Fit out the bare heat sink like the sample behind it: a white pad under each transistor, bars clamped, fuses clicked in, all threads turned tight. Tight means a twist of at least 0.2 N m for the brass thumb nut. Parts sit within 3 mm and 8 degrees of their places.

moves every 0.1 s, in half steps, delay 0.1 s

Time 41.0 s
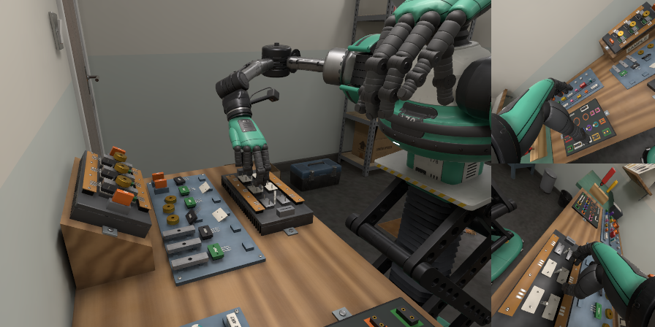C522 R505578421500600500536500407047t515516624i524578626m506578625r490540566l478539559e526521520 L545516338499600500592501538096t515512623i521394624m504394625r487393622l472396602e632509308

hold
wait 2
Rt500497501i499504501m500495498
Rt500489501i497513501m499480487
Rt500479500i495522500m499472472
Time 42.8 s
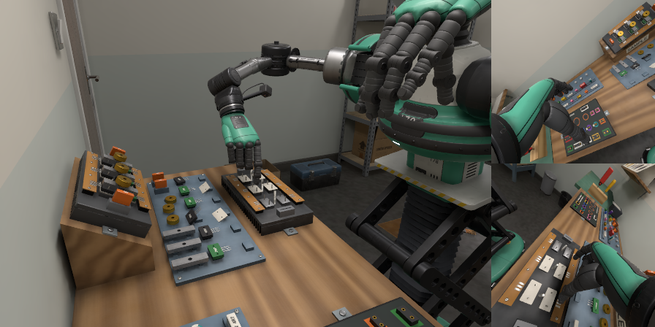C522 R500576423503600502536500407054t515498626i515590626m506543575r490540566l478539559e525520518 L545516338499600500592501538096t515512623i521394624m504394625r487393622l472396602e632509307

R457500514505498491500t500503498i500490500
R457500514505500491500t500508499i500495500
R459500515505500491500t500510500i500497500
R459500515505498491500t500502500i500496500m500500499
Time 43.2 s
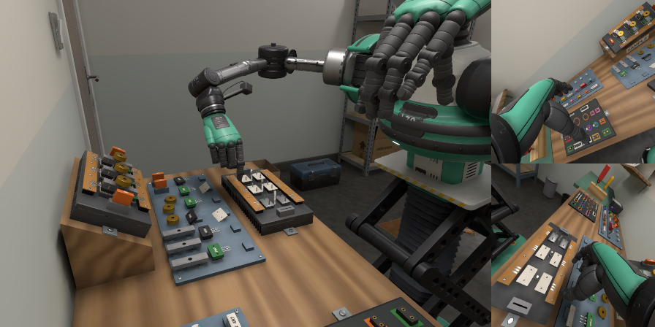C522 R492576426511599504537500407040t515507624i515580625m506543575r490540566l478539559e522521513 L545516338499600500592501538096t515512623i521394624m504394625r487393622l472396602e632509307

R459500515503498490500t500503500i500493499m500500497r500500497l501501498
R457500514503500490500t500503500i500501500m499500500r500501500l501500500
R457500514505500491500i500499500
R457500514505500491500i500504500m500500502r500500502e488500461
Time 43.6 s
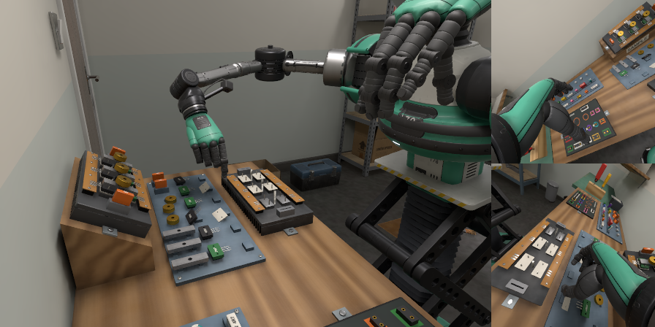C522 R482577429519598508537500407031t515514624i515576625m506543573r490540565l479539559e519523505 L545516338499600500592501538096t515512623i521394624m504394625r487393622l472396602e632509307

R459500515504498493500e488498458
R459504515504498493500
R461510515505500491500
R471520515504500493500
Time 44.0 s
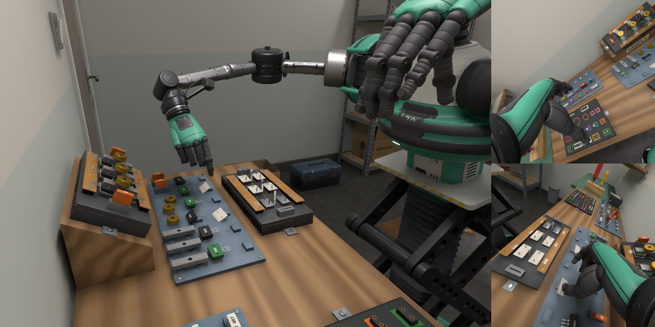C522 R475577432525596510538500408031t515515624i515578625m506543575r490540566l479539559e517523498 L545516338499600500592501538096t515512623i521394624m504394625r487393622l472396602e632509307

R484530513502500494500
R497538510
R506540508501500498500
R509532505
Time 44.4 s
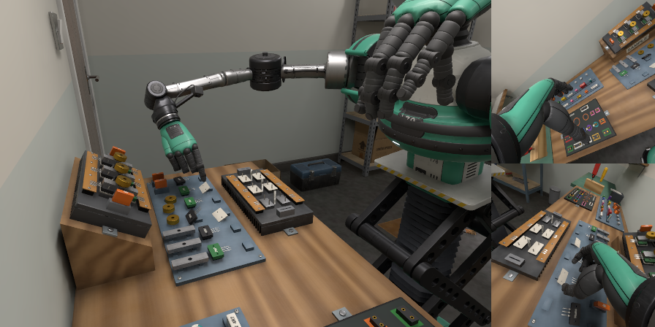C522 R471583434529595512538500407031t515515624i515579625m506543575r490540566l479539559e516527492 L545516337499600500592501538096t515512623i521394624m504394625r487393622l472396602e632509307

R507522504
hold
R502502501
hold
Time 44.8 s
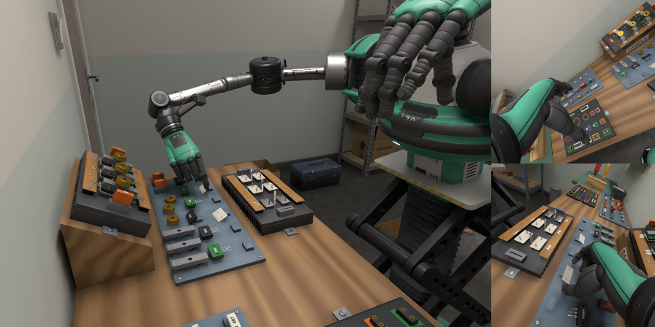C522 R473588435530595512538500407031t515515624i515579625m506543575r490540566l479539559e516529493 L545516338499600500592501538096t515512623i521394624m504394625r487393622l472396602e632509307

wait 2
R501506498503500497500
R501512498502500494500
R503516500
R504514501501500498500
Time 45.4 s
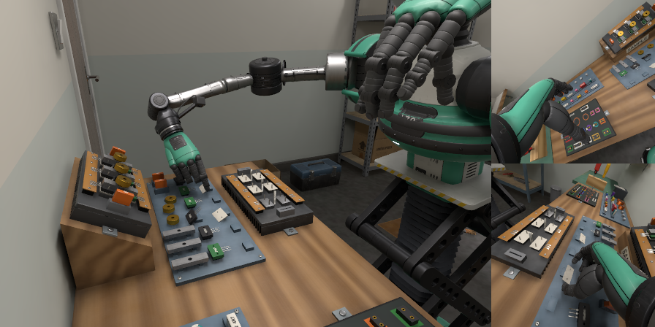C522 R473589435532594513538500407031t515515624i515579625m506543575r490540566l479539559e516530491 L545516338499600500592501538096t515512623i521394624m504394625r487393622l472396602e632509308

R504510501
R503508503t500503500i500498500
Rt500505500i500495500
Rt500505500
